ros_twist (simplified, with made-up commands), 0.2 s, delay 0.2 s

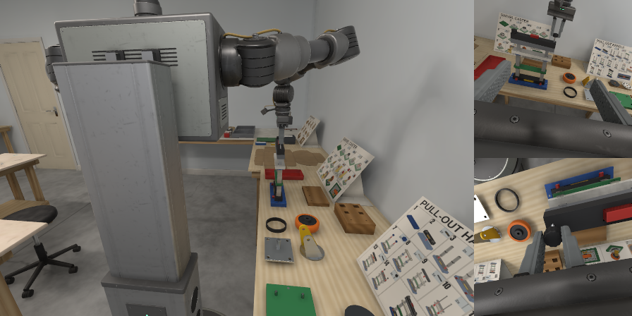R 454 -371 1104, 0 0 -100, 100 -3 0, 23. L 469 73 1182, 0 -99 -15, -100 0 0, 110. Base. Camera -523 -279 1353, 94 11 -33, 11 -99 -2

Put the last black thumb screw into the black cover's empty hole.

right_twist: {linear: {x: 0.001, y: -0.001, z: -0.025}, angular: {x: 0.00, y: 0.00, z: 0.00}}
right_gripper: {position: 0.000}
left_twist: {linear: {x: 0.000, y: 0.000, z: 0.000}, angular: {x: 0.00, y: 0.00, z: 0.00}}
left_gripper: {position: 0.110}
cmd_vel: {linear: {x: 0.000, y: 0.000}, angular: {z: 0.00}}
